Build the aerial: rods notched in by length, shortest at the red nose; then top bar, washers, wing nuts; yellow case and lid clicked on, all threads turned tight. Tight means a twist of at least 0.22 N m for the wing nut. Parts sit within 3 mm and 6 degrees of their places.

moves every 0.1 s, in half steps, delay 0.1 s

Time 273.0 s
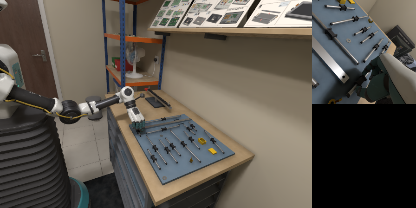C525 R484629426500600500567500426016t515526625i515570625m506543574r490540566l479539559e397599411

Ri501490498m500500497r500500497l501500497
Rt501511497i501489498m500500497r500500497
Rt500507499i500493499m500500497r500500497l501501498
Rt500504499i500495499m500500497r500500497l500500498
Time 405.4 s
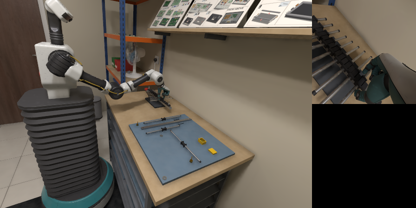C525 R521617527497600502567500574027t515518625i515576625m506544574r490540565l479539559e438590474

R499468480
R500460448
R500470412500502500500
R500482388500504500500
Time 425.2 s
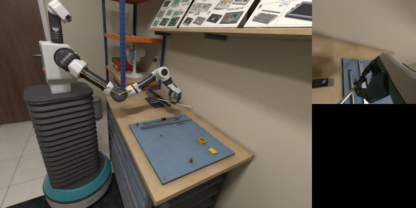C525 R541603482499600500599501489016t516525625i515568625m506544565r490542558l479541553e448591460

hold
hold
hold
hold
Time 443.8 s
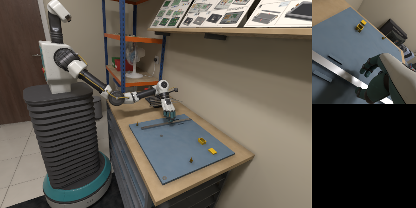C525 R532624456500600500543500410032t515523624i523571625m506571625r490541566l478539560e444597458

R501516496
R500516497501498501500
R500514497
R500514497
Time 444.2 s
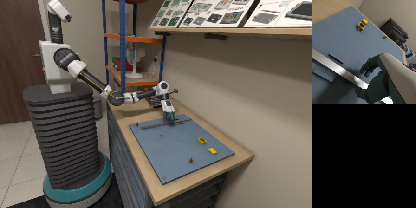C525 R532627456500600500544500410032t515523624i523571625m506571625r490541566l478539560e444597458

R500514497
R500514497
R500514497
R500516497
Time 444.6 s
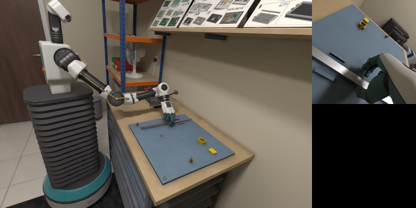C525 R532629456500600500544500410032t515523624i523571625m506571625r490541566l478539560e444597458

R499516499
R500512497
R500502497
R498502496m501500500
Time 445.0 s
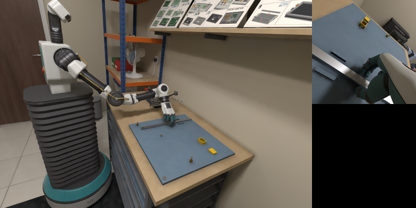C525 R532631456500600500544500410032t515524624i523571625m506571625r490541566l478539560e444598458

hold
hold
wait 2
Rt500504500i500497500m500496500
hold
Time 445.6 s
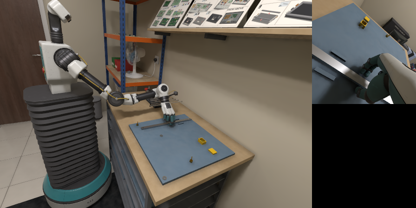C525 R532631456500600500544500410032t515523624i523571625m507570625r490541566l478539560e444598458

R500500497t500504500i500497500m500495500
Rt500504500i500497500m500495500
Ri500497500m500495500
Rt500503500i500496500m500495500
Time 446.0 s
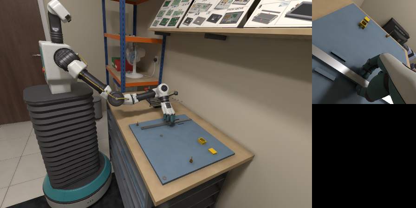C525 R532630456500600500544500410021t515529624i523566625m507564625r490541566l478539560e444598458

Rt500503500m500495500
Rt500499500i500496500m499500500
hold
Ri500496501
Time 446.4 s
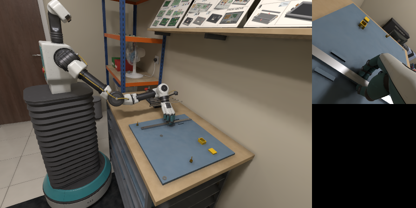C525 R532630456500600500544500410018t515529624i523562625m506562626r490541566l478539560e444598458

Ri500498500
Rt500508499i500498499m500496499r500500499l501500499
Rt501516495i499495497m500493497r500500497l501500497
Rt502522493i498491497m500490496
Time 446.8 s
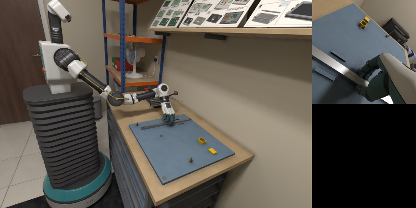C525 R532630456500600500544500410016t515530624i524561625m506561625r490541566l479539559e444598458

Ri498491497r500500497l501500497
Ri499490497m499490496r500500497
Rl500500498
Rr500500497l500500498
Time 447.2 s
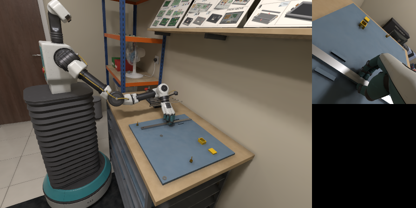C525 R532630456500600500544500410014t515532624i524560625m506560625r490540562l479539556e444598458

hold
Rr500500497l500501498
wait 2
R499496499r499501498l500501498
R499484499500498500500
R500464497500492500500
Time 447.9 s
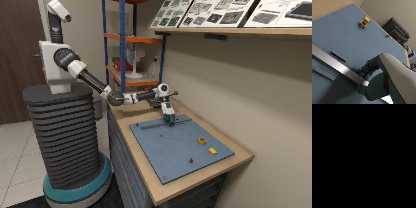C525 R532630456500600500544500410014t515531624i524560625m505560625r490541557l479541552e444598458

R498446496500484500500r500502499
R497430500500474500500
R496422507500466500500
R492424526500462500500
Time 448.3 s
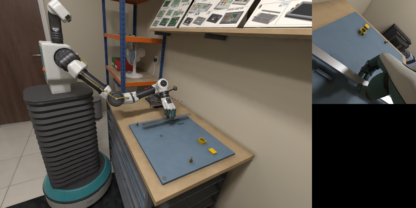C525 R532620456500600500553500415014t515531624i524560625m505560625r490542556l478541551e444597455

R490436543500460500500
R487454561500460500500
R483472571500460500500
R480488577500460500500
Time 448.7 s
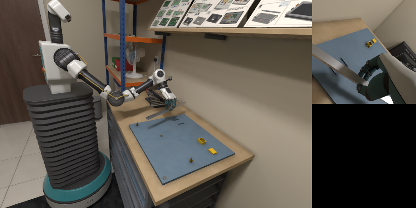C525 R530606465500600499574500433014t515531624i524560625m505560625r490543556l478541551e445596455

R482496581501460499500
R480500583501460499500
R482502581500460500500
R482502581500460500500
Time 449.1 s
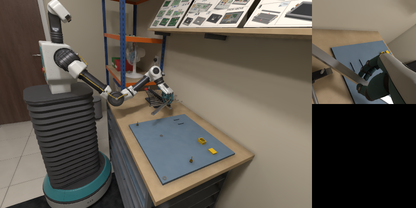C525 R527604482501600499590499456014t515531624i524560625m505560625r490543556l478541551e442600463

R482502581500460500500
R480502580501460499500
R480500580501460499500
R480502580500460500500
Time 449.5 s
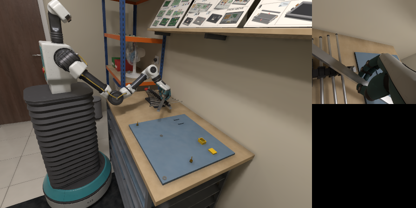C525 R523605499501600499599499483014t515531624i524560625m505560625r490543556l478541551e438602472

R482502581500460500500
R482502581500460500500
R482500581501460499500
R480500580501460499500
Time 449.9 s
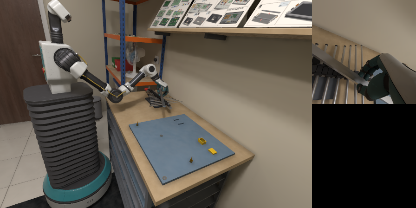C525 R519605516502600499599499511014t515531624i524560625m505560625r490543556l478541551e435601482

R480502580501460499500
R480504580500462500500
R481508576500464500500t501520493m500490495
R488510557500474500500
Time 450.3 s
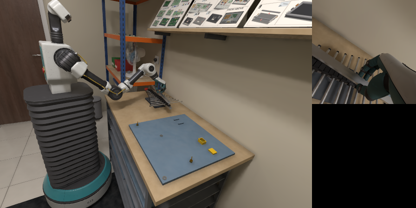C525 R516605533502600499592498538014t515531624i524560625m505560625r490543556l478541551e433599491

R491516533500484500500
R498510511
hold
hold
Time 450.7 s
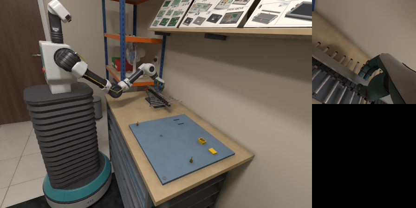C525 R514607542503600499586498550014t515531624i524560625m506560625r490543556l478541551e431598495

R498500496
hold
R499502499501502501500
R497502500503506503500
R497500500502508504500
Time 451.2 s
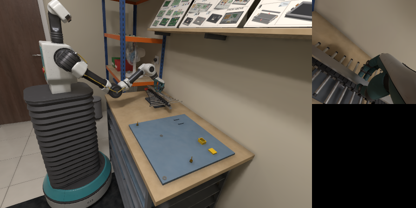C525 R514607542502600499587499549014t515531624i524560625m506560625r490543556l478541551e431598495

hold
hold
R500502497
hold
hold
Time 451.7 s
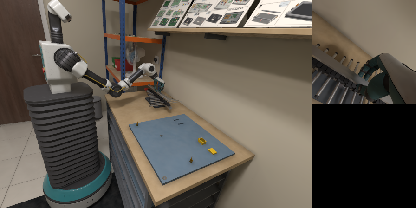C525 R513607543501600499588500547014t515531624i524560625m506560625r490543556l478541551e431597496

R500502497501498501500
hold
hold
hold
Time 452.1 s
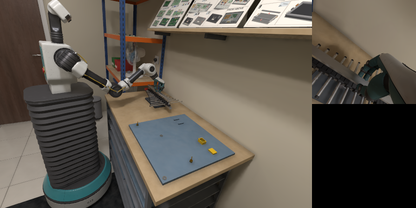C525 R513607543500600500588500548014t515531624i524560625m506560625r490543556l478541551e431597496

R498504496
R500508494499502501500
R500512494
R501512496
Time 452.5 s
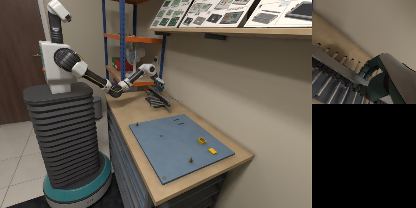C525 R513608543499600499588501547014t515531624i524560625m506560625r490543556l478541551e431597496

R498514496
R498512496
R498512496
R500512497
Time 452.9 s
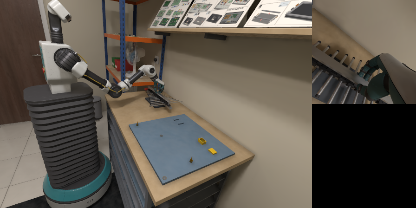C525 R513611543499600499588501547014t515531624i524560625m506560625r490543556l478541551e431598495

R500514497
R500512497
R498512496
R498514496
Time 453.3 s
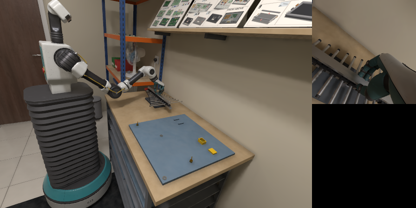C525 R514613543499600499588501547014t515531624i524560625m506560625r490543556l478541551e430599495

R498514496
R500512497
hold
R498506496
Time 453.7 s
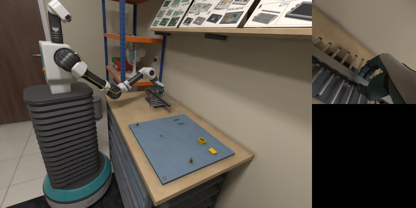C525 R514615543500600499588501547014t515531624i524560625m506560625r490543556l478541551e430600494

hold
R500500497500500500500
hold
R498500496t503520493i498492497
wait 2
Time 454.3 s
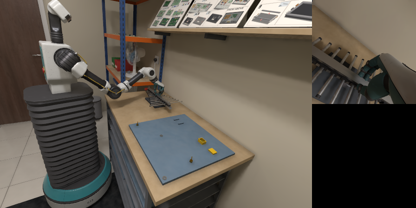C525 R513615543500600499588501547014t515531624i523560625m506560625r490543556l478541551e430600495

hold
Rt502517494i499493498m500491496
Rt501507498i500497499m500496498
Rt500499500i500501500m500501500
Rt500497500i500503500m500503500
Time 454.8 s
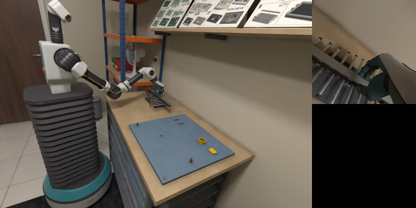C525 R513615543500600499588501547015t515531624i523561625m506560625r490543556l478541551e429600494

Rt500496500i500505500m500504500
Rt500494500i500507500m500508500r500499504l500500502
Rt500496500m500506500l500499503
Rr500498507l501498506
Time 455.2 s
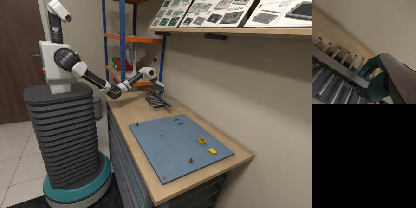C525 R513615543500600499588501547027t515525624i523567625m506567625r490542558l478541552e429600495

Rl500499504
R500492497r500500503l500500503
R500480497r500500502l500500502
R501464496r500500502
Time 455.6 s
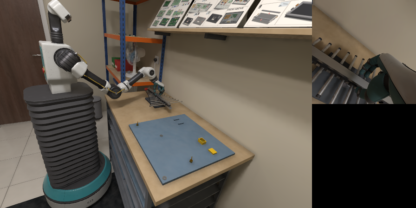C525 R513614543500600499588501547030t515524624i523569625m506569625r490541564l478540557e430599495

R500456494
R500456494r500500501l500500501
R498466496
R498482496
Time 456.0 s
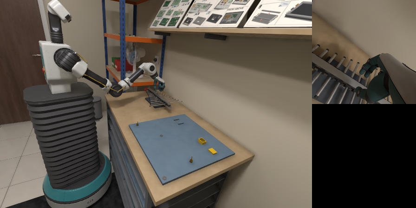C525 R513605543500600499588501547030t515524624i523569625m506569625r490541565l478540559e432596496

hold
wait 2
Ri500501500
Rt500494502i500509502m500494497
Rt500481502i497522502m499480481
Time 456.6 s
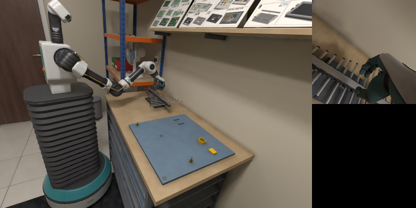C525 R513604543500600499588501547030t515524624i523569625m506569625r490541566l478540559e432595497

Rt500472500i494527500m499477465
Rt500472497i493525497m500485462
Ri495515496m501495472
Rt500491498
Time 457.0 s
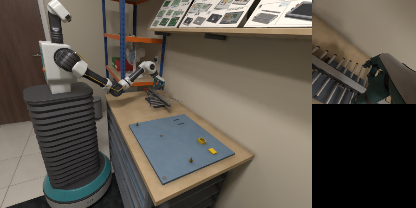C525 R513604543500600499588501547060t515497625i518599626m505545589r490541566l478540559e432595497

Rm501499494
hold
hold
R501502479500504500500t500508501i499485502m500500499
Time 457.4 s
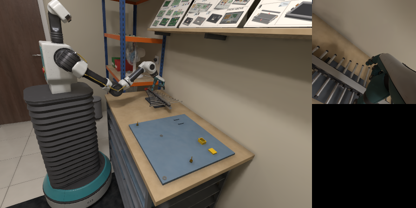C525 R513604543500600499588501547072t515488623i516606623m507543575r490541566l478540559e432595497

R501504458500510500500t500512501i499481497
R503508426500522500500t500513500i500484494
R505510404500532500500t500511496i501487483
R506510388500538500500t500511490i501489486
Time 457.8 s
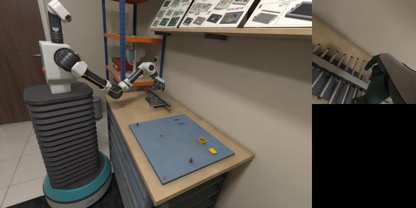C525 R514604533500600499593501537048t515501624i515585619m506543574r490541566l478540559e433598492

R504510384501540501500t501512484i501490492
R506510382501540501500t501511486i501490498
R506510382500540500500t501512492i501495500
R506510382499540501500t501510498i501495500
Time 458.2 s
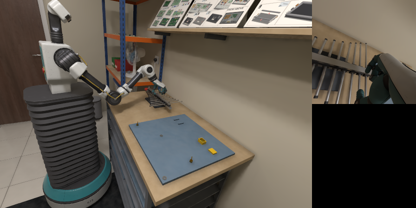C525 R515606511500600500599500511025t516517607i517570608m506543574r490541566l478540559e434604478

R504512384499540501500t500504500
R506512382500540500500i500498500
R506512382500540500500t500500499
R506510382500540500500t501503500
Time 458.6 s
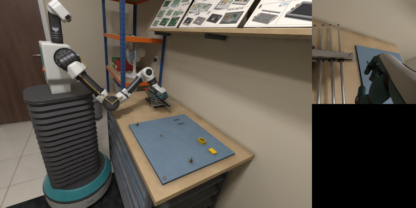C525 R516608488500600500598500482017t516523607i517567608m506543574r490541566l478540559e435607459

R506510382500542500500t500502499i500497499
R504512381500542500500t500502500i500501500
R504512381500540500500i500501500
R504510381500540500500
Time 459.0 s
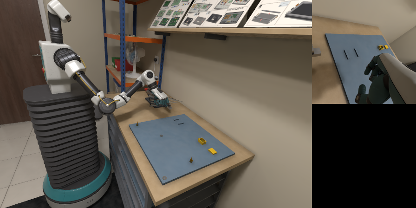C525 R517610465500600500589500455014t517526606i517567607m506543574r490541566l478540559e436603438

R503510380500540500500
R503512380500542500500
R503516380500540500500
R502526384500540500500
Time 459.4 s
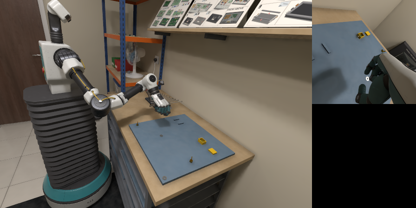C525 R518611441500600500573500432014t517526606i517567608m506543574r490541566l478540559e435591416

R501542394500540500500
R500564421500538500500
R501578452500532500500
R499570480500522500500
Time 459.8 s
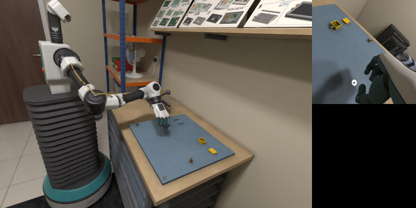C525 R518621423500600500552500415014t517526606i517567608m506543574r490541566l478540559e433581405

R498548493500512500500
R497524497
hold
R498504496
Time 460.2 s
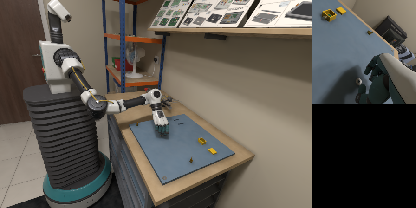C525 R518629422500600501545501411014t517526606i517567608m506543574r490541566l478540559e432591412

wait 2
R498504496
R498510496
R498514496
R497516494
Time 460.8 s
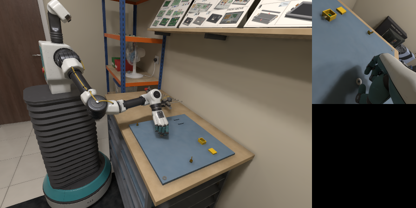C525 R518630422500600500545500411014t517526606i517567608m506543574r490541566l478540559e432591412

R497514494
R498516496
R498516496499500501500
R498514496
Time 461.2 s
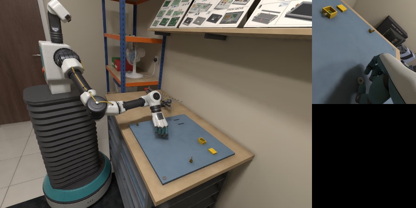C525 R518632422500600500545500411014t517526606i517567608m506543574r490541566l478540559e431592412

R498514496
R500514497
R500516497
R500514497
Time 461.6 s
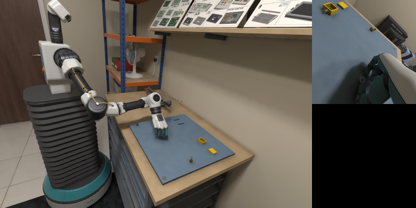C525 R518635422499600500545500411014t517526606i517567608m506543574r490541566l478540559e431594414

R498512496
R498502496
hold
Ri500500501
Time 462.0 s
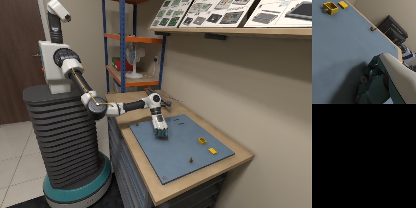C525 R518635422500600500545500411014t517526606i517567607m506543574r490541566l478540559e431595414

hold
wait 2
Rt500505500i500495500
hold
Rt501504500i501495500
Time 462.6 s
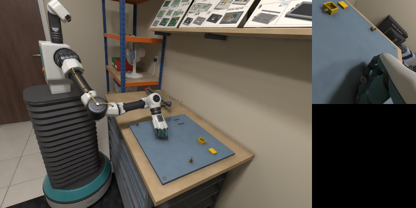C525 R518635422499600500545500411012t517527606i517566608m506543574r490541566l478540559e431595414

Ri501495500
Rt500501500i500495500
Rt500502500i500495500
Rt500500499i500499500
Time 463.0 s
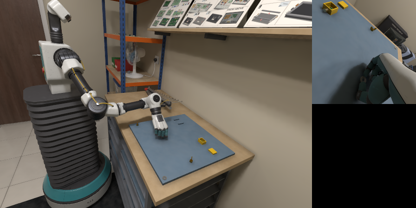C525 R518635422499600500545500411005t518531607i518560608m506543574r490541566l478540559e431595414

Rt501502498i501498498m500500498r500500499l501500499
Rt501503498i501497498m500500497r500500497l501500497
Rt500504498i500496498m500500497
R500504497i500495498m500500497r500500497l500500498
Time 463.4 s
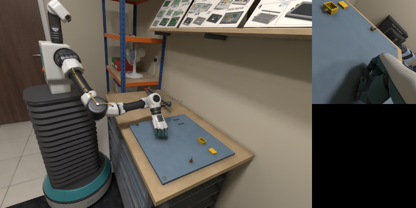C525 R518635422499600500545500411005t518531606i519560608m507543572r490541564l479540558e431595414

R500506497t499503498m500500497r500500497l500500498
Ri501495498m500500497l500501498
Rm500500497r500500497l500501498
hold
